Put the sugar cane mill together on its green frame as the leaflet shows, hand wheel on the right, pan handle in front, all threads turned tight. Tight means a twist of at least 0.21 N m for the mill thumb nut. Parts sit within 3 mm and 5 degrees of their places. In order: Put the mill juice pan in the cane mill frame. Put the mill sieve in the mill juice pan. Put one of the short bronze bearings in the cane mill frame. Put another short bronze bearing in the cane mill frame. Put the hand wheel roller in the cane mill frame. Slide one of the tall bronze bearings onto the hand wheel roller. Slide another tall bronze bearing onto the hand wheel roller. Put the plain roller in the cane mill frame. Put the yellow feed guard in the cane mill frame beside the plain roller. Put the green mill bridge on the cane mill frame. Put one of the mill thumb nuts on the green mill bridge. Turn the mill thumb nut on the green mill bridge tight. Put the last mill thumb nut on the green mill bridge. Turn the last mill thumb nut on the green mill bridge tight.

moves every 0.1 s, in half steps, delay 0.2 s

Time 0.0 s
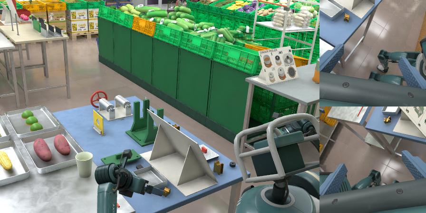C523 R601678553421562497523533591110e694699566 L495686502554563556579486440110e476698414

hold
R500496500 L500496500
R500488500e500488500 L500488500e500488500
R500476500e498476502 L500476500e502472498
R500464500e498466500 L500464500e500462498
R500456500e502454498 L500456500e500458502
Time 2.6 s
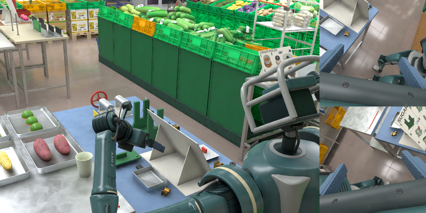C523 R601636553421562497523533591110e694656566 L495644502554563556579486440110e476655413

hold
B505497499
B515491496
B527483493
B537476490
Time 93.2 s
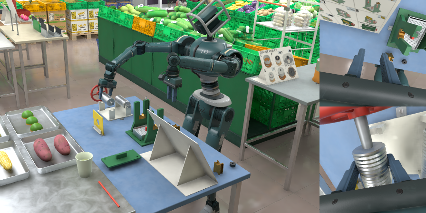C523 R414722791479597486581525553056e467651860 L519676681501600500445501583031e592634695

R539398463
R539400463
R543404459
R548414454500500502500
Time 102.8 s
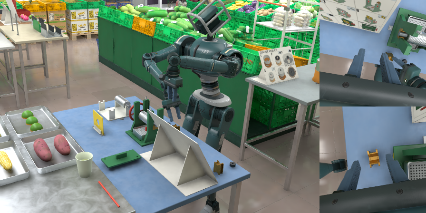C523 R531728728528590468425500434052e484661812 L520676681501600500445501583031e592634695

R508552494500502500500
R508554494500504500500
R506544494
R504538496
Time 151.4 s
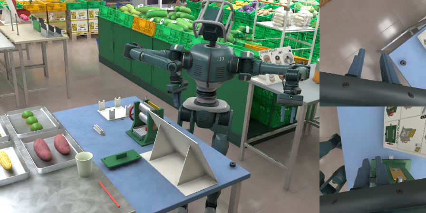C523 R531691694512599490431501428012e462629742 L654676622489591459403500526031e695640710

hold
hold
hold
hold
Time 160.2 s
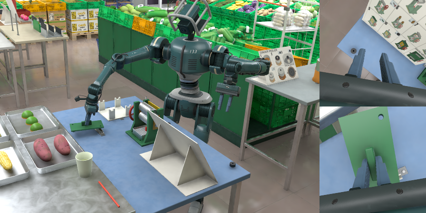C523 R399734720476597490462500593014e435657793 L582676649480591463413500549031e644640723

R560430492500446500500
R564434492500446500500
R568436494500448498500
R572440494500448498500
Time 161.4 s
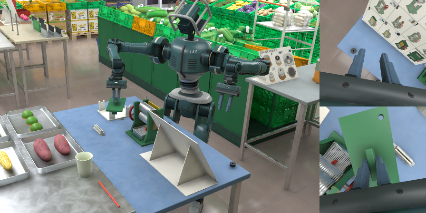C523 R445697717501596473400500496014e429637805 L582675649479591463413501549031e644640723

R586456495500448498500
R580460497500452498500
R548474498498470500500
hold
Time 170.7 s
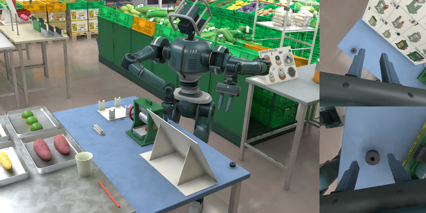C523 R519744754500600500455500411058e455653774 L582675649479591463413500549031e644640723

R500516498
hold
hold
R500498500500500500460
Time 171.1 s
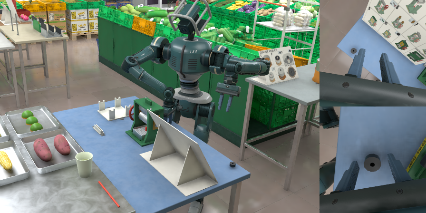C523 R519749754500600500455500411058e456657773 L582675649479591463413500549031e644640723

R500498500500500502460
R500500500500500502460
R500500500500500500460
R500500500500500500466
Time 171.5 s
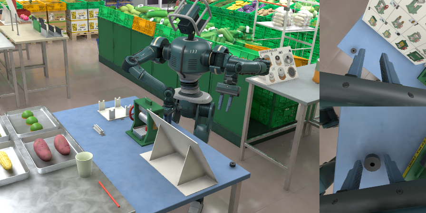C523 R519749754500600500455500411039e456657773 L582675649479591463413500549031e644640723

hold
R500496500
R500476500e496478500
R500458500e492468502
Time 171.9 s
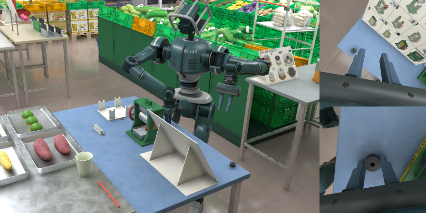C523 R519749754499600500455500411030e457657773 L582675649479591463413500549031e644640723

R502468502e494478502
Re498490500
R500500500
hold
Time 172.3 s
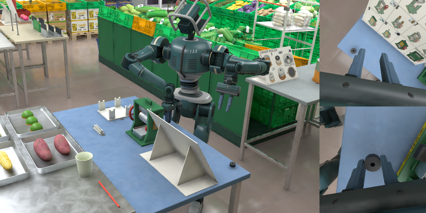C523 R519743755500600500455500411030e456653773 L582675649479591463413500549031e644640723

R498496498500496500500
R494474496500478498500
R490452494500458500500
R488442494500448500500
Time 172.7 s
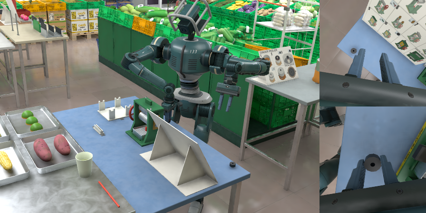C523 R519742754500600500458500409030e456652773 L582675649479591463413500549031e644640723

R488442494502446500500
R486442494502446500500
R486442494500448500500
R486442494500448500500
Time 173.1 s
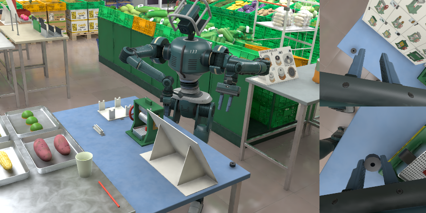C523 R516729753500600500496500400030e452644776 L582675649479591463413500549031e644640723

R488442494500446500500
R488442494500446500500
R486442492500446502500e489468518
R484444493500448502500e491470518
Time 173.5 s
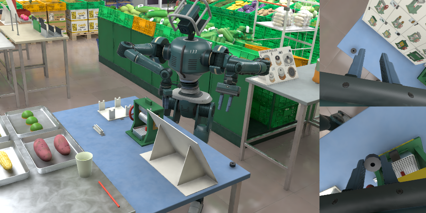C523 R513716752500600500537500407030e449636780 L582675649479591463413500549031e644640723

R482446491502446500500e491476518
R478452491502448500500
R474456487500448500500
R465462485500446500500
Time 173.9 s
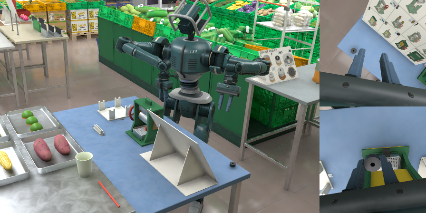C523 R509704749500600500571500430030e446630784 L582675649479591463413500549031e644640723

R459468481500446502500
R455474480500448502500
R451476478500446500500
R451478478500446500500
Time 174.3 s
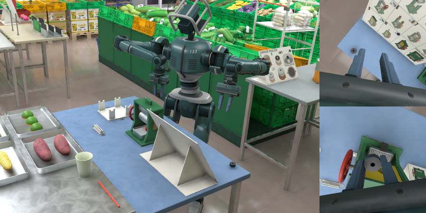C523 R502696746500600500593500464030e442629789 L582675649479591463413500549031e644640723

R449478478500446500500e487498518
R449478478500446502500
R453478480500450502500
R472488487500470500500
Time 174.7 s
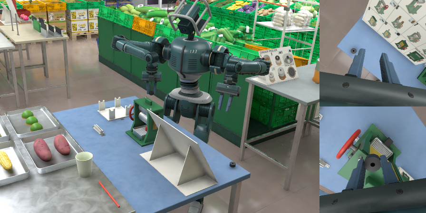C523 R491691740500600500600500504030e438630793 L582675649479591463413500549031e644640723

R490496494500490500500
R500500500
hold
hold
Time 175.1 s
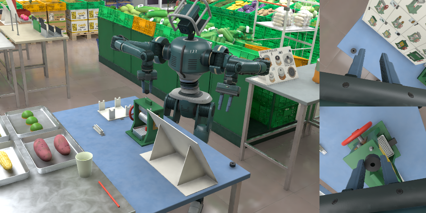C523 R486689738500600500597500523030e437630795 L582675649479591463413500549031e644640723

hold
R498514508
R496526514
R494526514
R496522508
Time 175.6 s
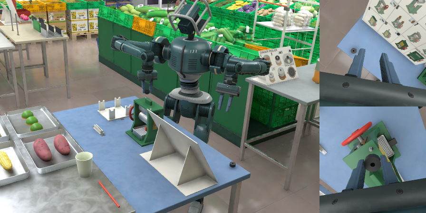C523 R486690738500600500597500523030e436630795 L582675649479591463413500549031e644640723

R500516504
R500510500
R500508500
R500512498
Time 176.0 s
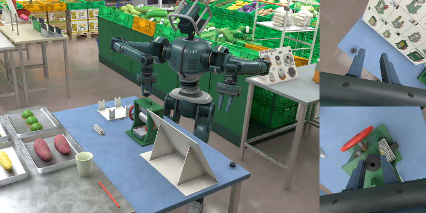C523 R485695741500600500597500522030e435633796 L582675649479591463413500549031e644640723

R500508498
hold
hold
R502502500
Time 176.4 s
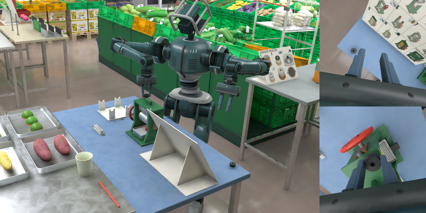C523 R485696741500600501597500522030e435634796 L582675649479591463413500549031e644640723

R502506500500506500500
R502506500500546500500
R502506500500588500500e502488502
R502506500500604500500
R502506500500608500500
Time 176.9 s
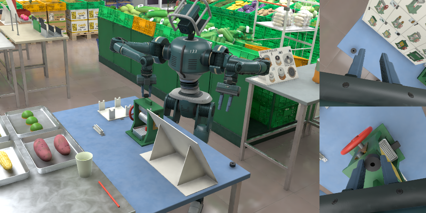C523 R485696741500600500600500508030e435634796 L582675650479591463413500549031e644640723

R502506500500610500500
R502506500500610500500e506486498
R504506500500610500500
R504506500500608500500
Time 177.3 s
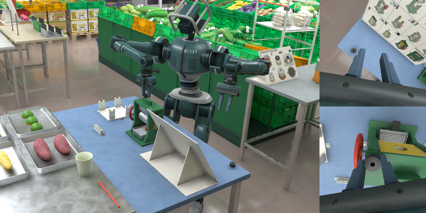C523 R485696741500600500574500433030e435631797 L582675650479591463413500549031e644640723

R504504500500608500500e506486498
R504504498500610500500
R504504498500612500500
R504504498500610500500e508484498
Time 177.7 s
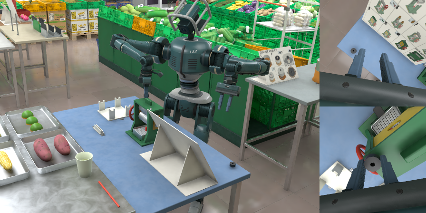C523 R484696741500600500501500400030e436628797 L582675650479591463413501549031e644640723

R504504498500610500500
R504504498500610500500
R504504496498610500500e510478500
R504504496498610500500
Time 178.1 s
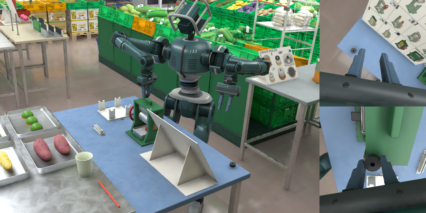C523 R484697741500600501426500433030e438624797 L582675650479591463413501549031e644640723

R504502496498610500500
R504502496498610500500
R504502496498610500500e514476498
R502502496498610500500
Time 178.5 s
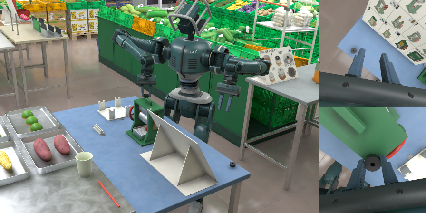C523 R485697741500600501400500509030e440620797 L582675650479591463413501549031e644640723

R502502496498610500500
R502502496498610500500e518474497
R502502496500610500500
R502502496500610500500
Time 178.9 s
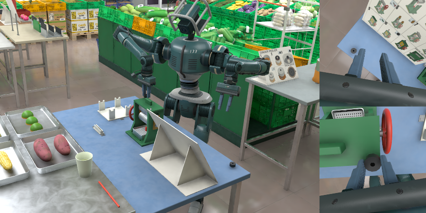C523 R485697741500600501440499580030e442616797 L582675650479591463413500549031e644640723

R502500496498608500500
R502500496498602500510
R502500498500564500500
R502500500500524500500
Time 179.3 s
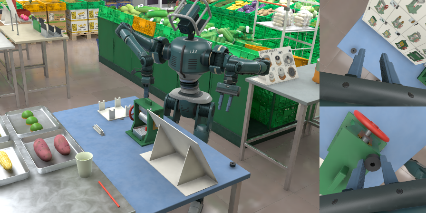C523 R485697741500600501518499598030e446610797 L582675650479591463413501549031e644640723

R500500500
hold
hold
hold
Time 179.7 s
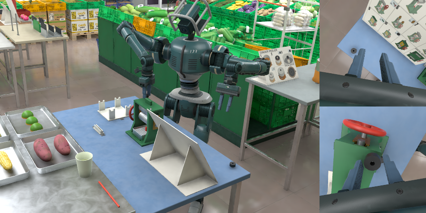C523 R485697741500600500546500589040e448608796 L582675649479591463413500549031e644640723

R500500500500450500500
R500500500500402500500e484520501
R498502500500386500500
R500500500500384500500
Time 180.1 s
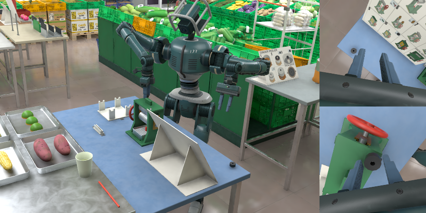C523 R485697741500600500521500598040e447609797 L582675649479591463413500549031e644640723

R500500500500384500500
R500500500500386500500
R500500500500384500500e488520500
R500500500500384500500
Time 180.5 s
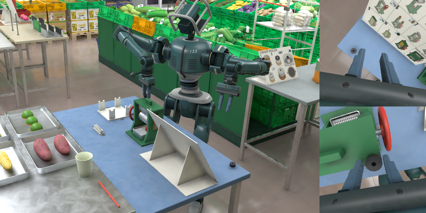C523 R485697741500600500438500579040e442615797 L582675649479591463413500549031e644640723

R500502500500386500500
R498502500500384500500
R498500500500384500500e492518500
R500500500500384500500
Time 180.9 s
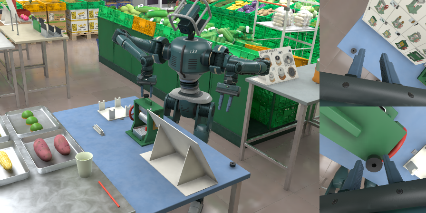C523 R485697741500600501400500502040e440620797 L582675649479591463413500549031e644640723

R502500500500384500500
R500500500500384500500e494516500
R498500500500384500500
R500500502500386500500
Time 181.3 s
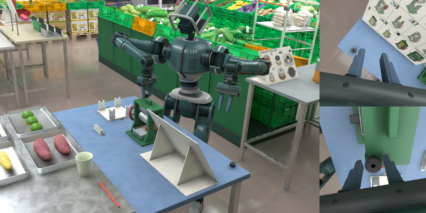C523 R485697741500600501436500423040e438625796 L582675649479591463413500549031e644640723

R500502500500384500500e494514500
R500502500500384500500
R500500500500384500500
R500500500500384500500
